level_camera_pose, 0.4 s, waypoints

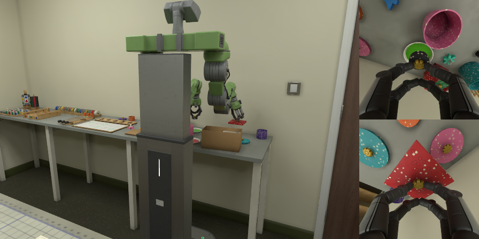R 455 410 1820, 36 93 10, -27 0 96, 20, tips 18 -19 146, 18 17 146, -18 6 141, -18 -6 141. L 117 385 1868, 0 93 37, -100 0 0, 18, tips 18 17 146, 18 -18 146, -18 -5 142, -18 5 141. Base. Camera 544, 0 22 97, 100 0 0
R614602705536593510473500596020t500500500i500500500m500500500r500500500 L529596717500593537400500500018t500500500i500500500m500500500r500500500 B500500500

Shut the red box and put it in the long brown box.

R610597704536593508477500597004t501518492i500474487m500487493r500513493 L529596717500593537400500500004t500475488i500537480m500522487r500479487
